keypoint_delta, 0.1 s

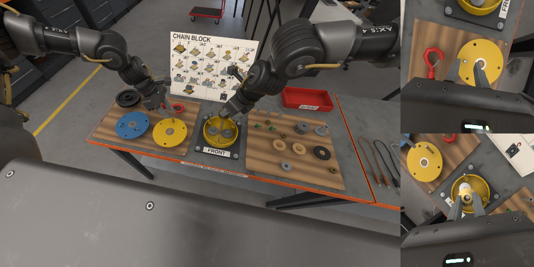R 98 416 351, -29 91 28, 68 -1 73, 23. L -139 485 403, 40 91 -9, -22 0 -98, 32. Base. Camera 589, 0 86 52, 100 0 0

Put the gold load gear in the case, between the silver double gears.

R500525500508500509492500492 L500500500
